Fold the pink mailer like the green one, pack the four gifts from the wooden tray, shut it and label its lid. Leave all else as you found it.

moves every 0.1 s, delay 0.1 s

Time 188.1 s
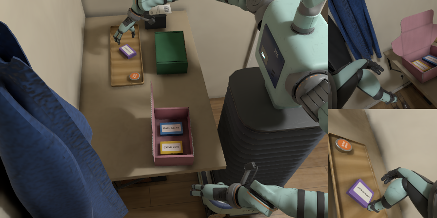C553 R452732521491598515416501445064t513501605i517578605m503577605e544685551 L529719336490587548599505510066t513500605i518421606m503422605e625661302

hold
R501513501495495497500t500499500i500499500m500499500
R500528501491491494500t500504500i500496500m500498500
R500531501492492495500t500500499i500499500m500499500
R500527501495495497500t500501500i500498500m500499500
R501522501i500501500m500501500
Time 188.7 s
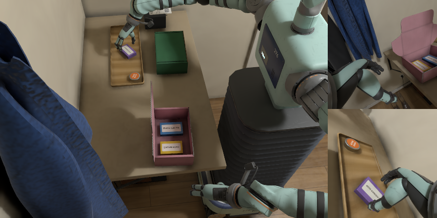C553 R452745521497600503423500436061t513502605i517576605m503576605e541692545 L529719336490587548599505510066t513500605i518421606m503422605e625661302

R501517500500499500500
R501509500
R501501499500500500500
hold
R501498501
hold
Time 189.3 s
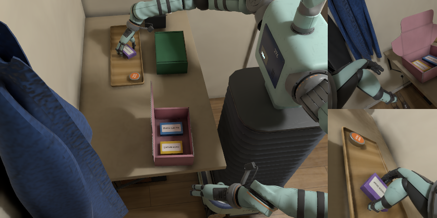C553 R452750521497600503424500435062t513502605i517576605m503577605e541695543 L529719336490587548599505510066t513500605i518421606m503422605e625661302

hold
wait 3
Rt500504500i500494500m500494500
Rt500509500i500489500m500489500
Rt500510500i500489500m500488500
Rt500509500i501495500m500495500
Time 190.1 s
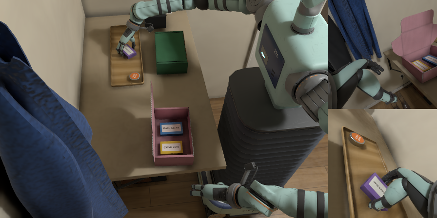C553 R452750521497600503424500436047t513508605i517568605m503568605e541695543 L529719336490587548599505510066t513500605i518421606m503422605e625661302

Rt500498500i501500500m500501500
Rt500503500i500497500m501500500
Rt500507499i500494499m500498499
Rt500510499i499493499m500496499
R501492501
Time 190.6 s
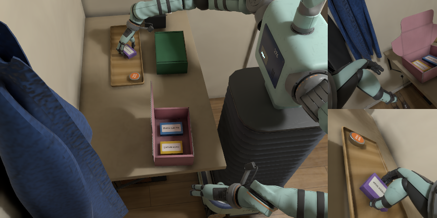C553 R452750521497600503424500436046t513508605i518567605m503568605e541695543 L529719336490587548599505510066t513500605i518421606m503422605e625661302

R501481501t501511499i500492499m500495499
R503470497500498500500m500495500
R505461491500496500500
R508456485500494500500
R511455480500492500500
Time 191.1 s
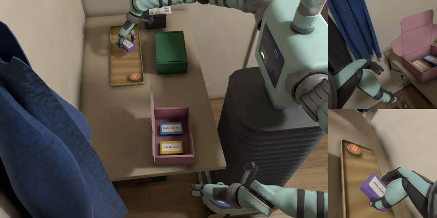C553 R454734518497600503427500432045t513508605i518567605m503567605e542687548 L529719336490587548599505510066t513500605i518421606m503422605e625661302

R517463474499491500500
R526480465499491500500
R532491459500492500500
R535495458500492499500
R535495458499491499500
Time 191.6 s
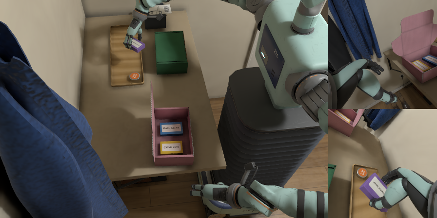C553 R467724499496600503439500421045t513508605i518566605m503567605e545682552 L529719336490587548599505510066t513500605i518421606m503422605e625661302

R534495457499491499500
R534495457499491500500
R534495457499491500500
R534494457499491499500
R535494457500491499500
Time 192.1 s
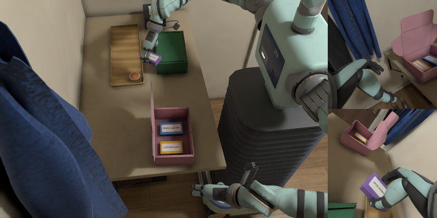C553 R486721475496600502453500412045t513508605i518566605m503567605e544683551 L529719336490587548599505510066t513500605i518421606m503422605e625661302

R535494458500491500500
R534494458499491500500
R531496456499491499500
R527499454499491499500
R523501452500491500500
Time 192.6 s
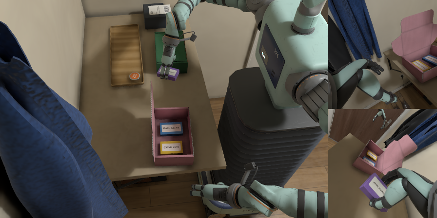C553 R503720451496600502468500405045t513508605i518566605m503567605e534686541 L529719335490587548599505510066t513500605i518421606m503422605e625661301

R522501451500491500500
R517501451499491500500
R508502449499492500500
R501502448499492500500e482510449
R499502448499491500500e486508448
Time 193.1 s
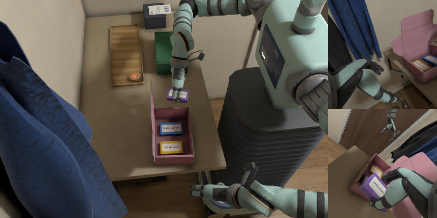C553 R509722422496600501484500401045t513508605i518566605m503567605e522691516 L529719335490587548599505510066t513500605i518421606m503422605e625661302

R499502448499491500500e489505448
R499502448499492500500
R498502448499492500500
R498502448499492501500
R499501460499494501500
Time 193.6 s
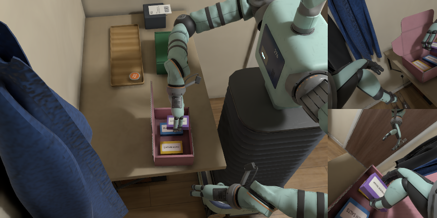C553 R508724392496600501501501400045t513508605i518566605m503567605e518691487 L529719335490587548599505510066t513500605i518421606m503422605e625661302

R500499482499497501500
hold
hold
hold
hold
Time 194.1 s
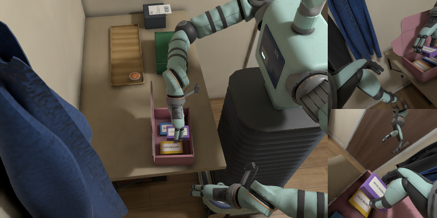C553 R508724388495600500503500400045t513508605i518566605m503567605e518691482 L529719336490587548599505510066t513500605i518421606m503422605e625661301

hold
R500498501
R499498501
hold
hold
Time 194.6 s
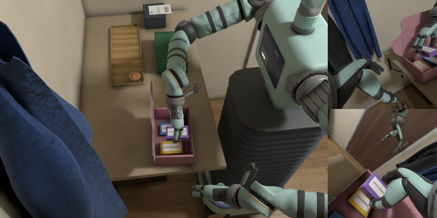C553 R508724387495600500503500400045t513508605i518566605m503567605e518691482 L529719335490587548599505510066t513500605i518421606m503422605e625661302

hold
R493516502
R486534502500501499500
R490541502
R497540502
R501531501
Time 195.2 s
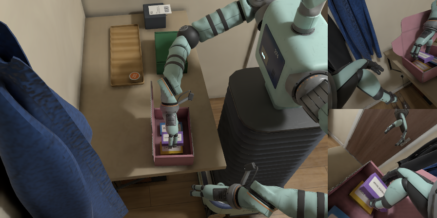C553 R503739388497600500502500400045t513508605i518566605m503567605e523700481 L529719335490587548599505510066t513500605i518421606m503422605e625661301

R502520501i499492499m501496499
R502510501
R501502501
hold
hold
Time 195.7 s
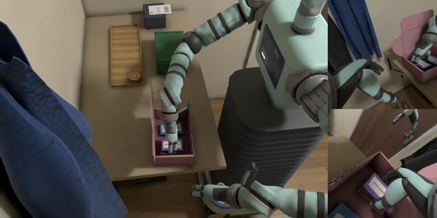C553 R503747388496600500502500400045t513508605i517566605m504566605e524702481 L529719335490587548599505510066t513500605i518421606m503422605e625661301

R501498501t500506500i500496500m500498500
R501496501t499500500i500499500m500499500
R501489501t500499500i500501500m500501500
R501481501t500498500i500502500m500502500
R500470501t500498500i500503500m500503500
R501463504t500497500i500503500m500503500
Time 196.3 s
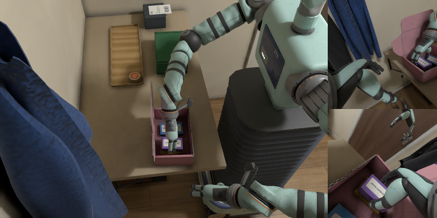C553 R503740388496600500502500400050t513506605i517568605m504568605e522699481 L529719335490587548599505510066t513500605i518421606m503422605e625661302

R503468518500504501500t500496500i500507500m500507500
R505478533501508501500t500498500
R506486545501511501500e499500543
R506490553501514501500
R507492555501514501500
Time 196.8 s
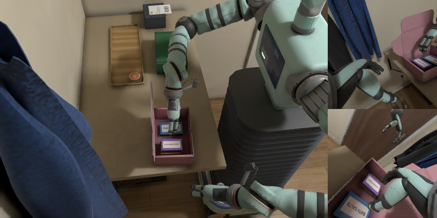C553 R505728406494600501486501401059t513503605i518575605m504575605e520695500 L529719335490587548599505510066t513500605i518421606m503422605e625661301

R508493555501514501500
R508493555501514501500
R506493555502514501500
R499493554502514501500
R491495553502514501500e520491542
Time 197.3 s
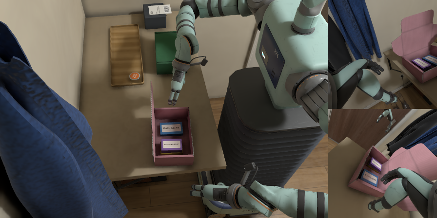C553 R507725436491600505460501408059t513503605i518575605m504575605e527691528 L529719335490587548599505510066t513500605i518421606m503422605e625661301

R485496552501514501500
R480497550501514501500
R472501544502514501500
R464505537502514502500
R459508532501515502500
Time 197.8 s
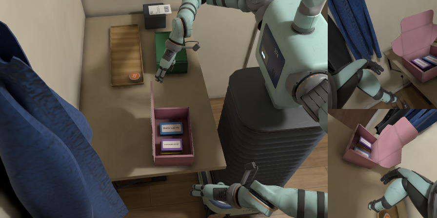C553 R493725461491599509437501422059t513503605i518575605m504575605e537686544 L529719336490587548599506510066t513500605i518421606m503422605e625661301

R456510529501514502500
R455510528502514502500
R455510528502514502500
R456510528501514503500
R459509526501513503500
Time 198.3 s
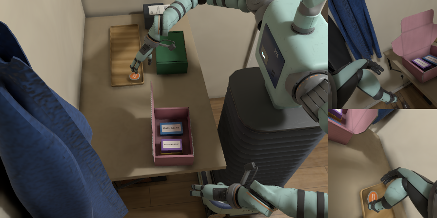C553 R468731477492599513419501442059t513503605i517575605m504575605e537688543 L529719335490587548599505510066t513500605i518421606m503422605e625661301

R475506516501508502500
hold
R500499500
hold
hold
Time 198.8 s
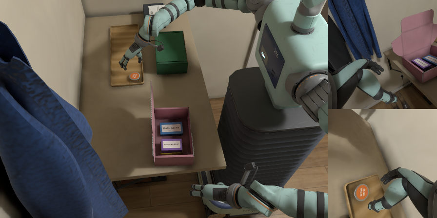C553 R462733480491598515415500448059t513503605i517575605m504575605e535689541 L529719335490587548599505510066t513500605i518421606m503422605e625661302

hold
R500514501i500501500
R500528501
R500529501
R500525502
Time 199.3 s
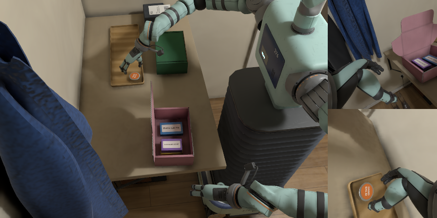C553 R461743481491598515415500448060t513503605i518576605m504575605e536694539 L529719335490587548599505510066t513500605i518421606m503422605e625661302

R501521501
R501518500
R501510500
hold
hold
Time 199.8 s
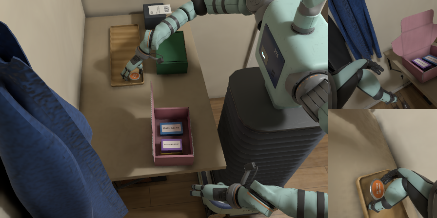C553 R461751481491598515415500448060t513503605i518576605m504575605e537698538 L529719335490587548599505510066t513500605i518421606m503422605e625661302

R501498501
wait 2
Rt500505500i500494500m500494500
Rt500511500i500489500m500489500
Rt500503500i500497500m500499500
Rt500508500i500495500m500498500
Rt500499500i500499500m500497500
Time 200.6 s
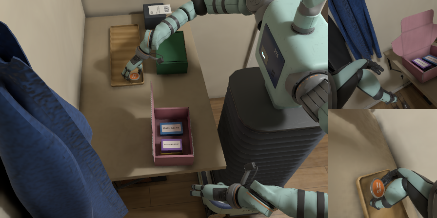C553 R461751481491598515415500448048t513509605i518569605m504570605e537698538 L529719335490587548599505510066t513500605i518421606m503422605e625661302

Rt500503500i500496500m500496500
Rt500506499i500494499m500496499
Rt501511499i500493499m500497499
R501493501
R501483501t501511499i500492500m500496500
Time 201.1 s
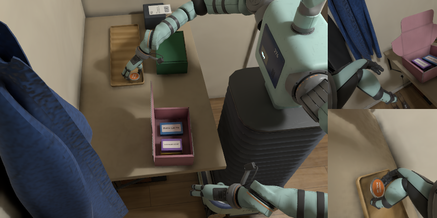C553 R461750481491598515415500448041t513512604i518568605m504564605e537697538 L529719335490587548599505510066t513500605i518421606m503422605e625661302

R502472498500499500500i500490500
R505464494500495500500i500490499
R508459489499490500500t501511499
R510455485499488500500
R518461483500487500500
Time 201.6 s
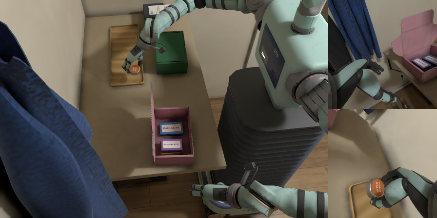C553 R464730476489598513422500437040t513512605i518567605m504562605e535688541 L529719336490587548599505510066t513500605i518421606m503422605e625661302

R532475480500486500500
R542486479500485500500
R545490479500485499500t501510499
R546491478500486499500i499492499
R546491478499486499500t501509499
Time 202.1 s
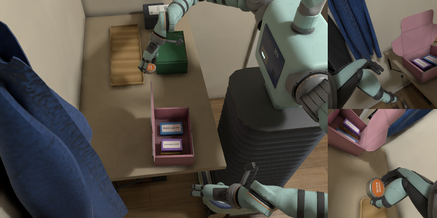C553 R485722464485598510442500419040t513512605i518567605m504562605e537683545 L529719336490587548599505510066t513500605i518421606m503422605e625661302

R543493475499485499500
R538495470500485499500
R532497464500486499500
R526500458500486500500
R520501454499486500500
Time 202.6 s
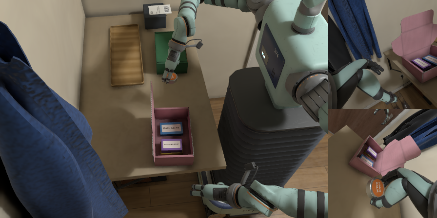C553 R504720446483598506466500406040t513512605i518567605m504562605e531686537 L529719336490587548599505510066t513500605i518421606m503422605e625661301

R513502453499486500500
R505503453500486500500e481513458
R498504453500486500500
R494505452499486500500
R493504452499486500500
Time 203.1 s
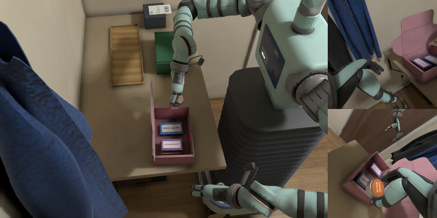C553 R506723419483598502492500400040t513512605i518567605m504562605e521691513 L529719335490587548599505510066t513500605i518421606m503422605e625661301

R494503464499489500500
R498501484
R500498498
hold
hold
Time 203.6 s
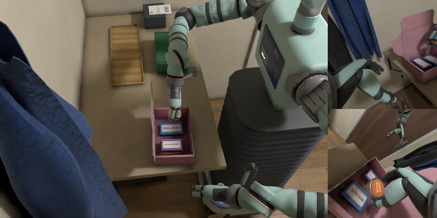C553 R504724409483598500502500400040t513512605i518567605m504562605e519691504 L529719335490587548599505510066t513500605i518421606m503422605e625661302

hold
R495518500500499500500
R491536500500498500500
R494540501
R499538502
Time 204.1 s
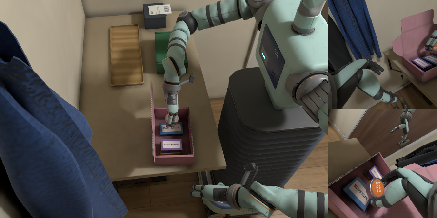C553 R501737409483599499503500400040t513512605i518567605m504562605e522699503 L529719335490587548599505510066t513500605i518421606m503422605e625661302

R501530502
R501520501
R501509500t502510498
hold
hold
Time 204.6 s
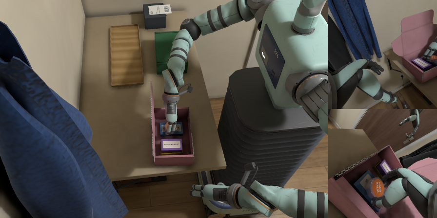C553 R501747409483599499503500400040t513512604i518567605m504562605e525704503 L529719335490587548599505510066t513500605i518421606m503422605e625661302

R501498502t501508499i499493499
R501495502t500503500i500498500
R501488501t499499500i500501500m500501500
R501480501t500498500m500502500
R501469501t500498500i500502500m500503500e493487500
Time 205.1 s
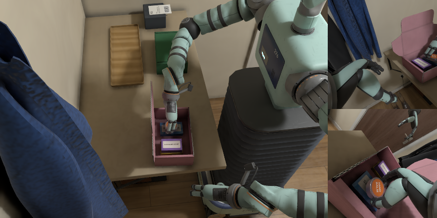C553 R501743409483598499503500400042t513511604i518568605m504563605e524702503 L529719335490587548599505510066t513500605i518421606m503422605e625661302

R502461503500501500500t500495500i500505500m500508500
R505463517497509496500t500497500i500503500
R509470533494517493500m500506500
R511474543492521491500
R512476546492523490500
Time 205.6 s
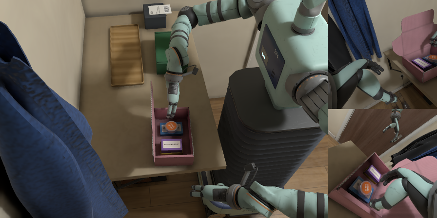C553 R504725420490599495481493402051t513507604i518572605m504571605e524695517 L529719335490587548599505510066t513500605i518421606m503422605e625661301

R512478546492523490500
R508480546492523490500
R496487547492524490500e528495544
R485494548492524490500
R481497549492523490500
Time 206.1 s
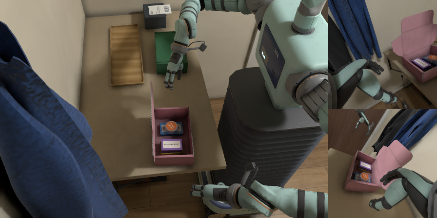C553 R505717445503598480439486422051t513507604i518572605m504571605e538691542 L529719335490587548599505510066t513500605i518421606m503422605e625661302

R482497550492523490500
R490498551492524490500
R498498552492524491500
R503498552492523491500
R504498552492523491500e544471526
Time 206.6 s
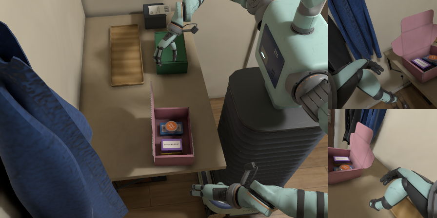C553 R500716473508592462409491459051t513507604i518572605m504571605e559681561 L529719336490587548599505510066t513500605i518421606m503422605e625661302

R503498552492524491500e542466520
R503498548493522491500e536463514
R502499530496513494500e521475507
R501499509e506490502
hold
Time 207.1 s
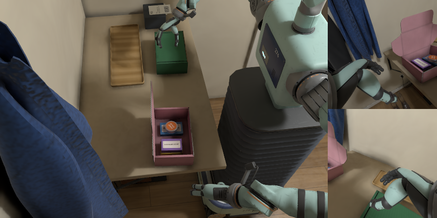C553 R501715492506586450401500488051t513507604i518572605m504571605e574666567 L529719336490587548599506510066t513500605i518421606m503422605e624660301

R500499500500500500500
hold
hold
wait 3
R502499500
hold
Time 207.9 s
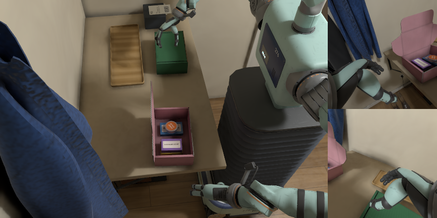C553 R501715492506586450401500488051t513507604i518572605m504571605e574666567 L529719336490587548599505510066t513500605i518421606m503422605e624660301

R501498500
hold
hold
B499504499
B495514495
B489528490
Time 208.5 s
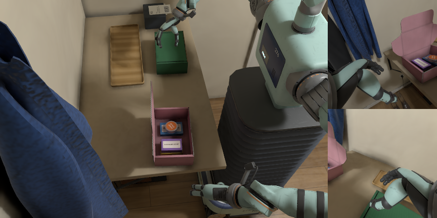C553 R501715491506586450401500489051t513507604i518572605m504571605e576666565 L529719335490587548599505510066t513500605i518421606m503422605e625660299

B485541485
B483549482
B481552482
B482549483
B485541485
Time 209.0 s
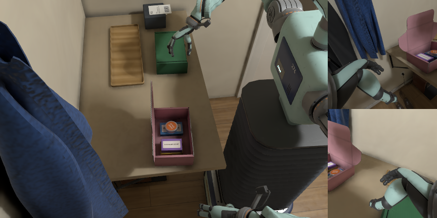C553 R517714472503587450400500494051t513507604i518572605m504571605e596666542 L535719315493587549600506504066t513500605i518421606m503422605e628660273

B490528489
B495514495
hold
hold
hold
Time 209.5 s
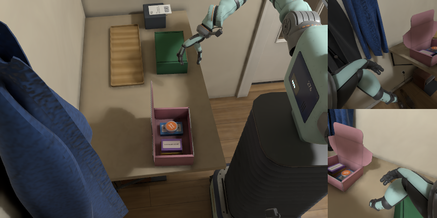C553 R522715466501586450400500497051t513507604i518572605m504571605e602666535 L536719308494587549600506501066t513500605i518421606m503422605e628660266

hold
hold
hold
hold
hold
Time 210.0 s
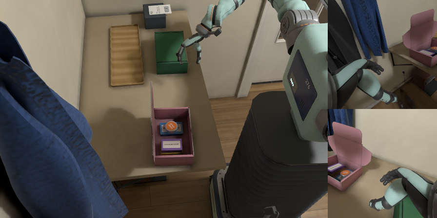C553 R522715466501587450400500497051t513507604i518572605m504571605e602666535 L536719308494587549600505502066t513500605i518421606m503422605e628660266

R487487490494499501500t500503500i500499500m500499500 L491500524506501501500m500501500
R475475478489499503500t500507500i500493500m500493500 L483503543511502501500t500494500i500505500m500505500
R471474475488499503500i500489500m500489500 L481503543512502501500t500490500i500510500e464502498
R473476477489499503500i500495500m500495500 L482502538512501502500t500495500m500505500e478533497
R475474475489499504500t500504500i500495500m500495500 L483503542512502502500t500496500i500503500m500505500e481552499
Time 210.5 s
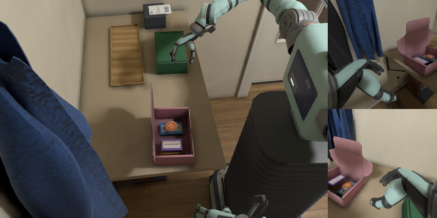C553 R512706457500578438400496496038t513513604i518564605m504564605e591676532 L529720324495579561600507500055t513494605i518428606m503426605e614663265

R474471474488499504500t500504500 L483503546513502502500t500497500i500502500m500505500
R472470473487499504500i500497500 L481503550514502502500t500492500i500505500m500502500
R470471473486499504500 L480503552514502502500t500499500i500501500m500502500
R469472473486499503500t500506499i500495499m500498499 L480504552514502502500t500493499i500505499m500504499
R470472473487499503500t499500500i500499500m499500500 L480504551514502502500t500502500i500498500m500501500
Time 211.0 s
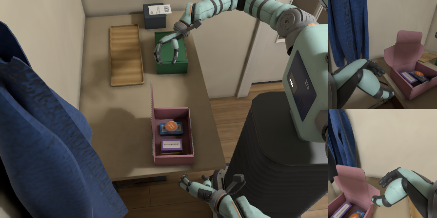C553 R496690441497561421401489495031t513517604i518561605m504561605e573686522 L518723351495561579599510498045t513489605i518433606m503430605e600696272

R475480470489500504500t500504500i500497500m500498500 L484511549511502501500
R484495464493500503500t500499501i500502501m500500501 L492523545
R492508462496500502500i500502500 L499525533502500501500i500499500
R498515464498501501500t500498500m500501500 L502517515
R500516469 L502511503
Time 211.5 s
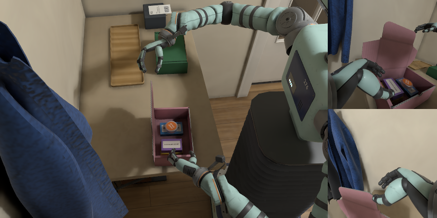C553 R485687422497550413401485495028t513519605i518560605m504560606e560694509 L512732373497550587599512497046t513490605i518431606m503431605e593716287

R500513474 L501509500
R501508483 L500507500
R501503494
L501501500
Lt498500500
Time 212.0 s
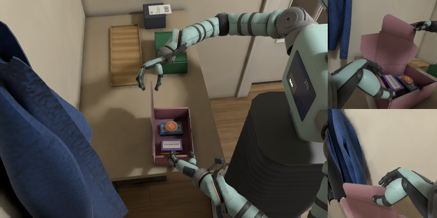C553 R485692413496549413401484496030t513518604i518561605m504561605e558698503 L512736373496550587599512497046t514490605i518431606m504431605e593716287

hold
L501501500t497500499
R501499499 L501503500m498500500
L501504499t496500499
Lm498501500
Lt495501500
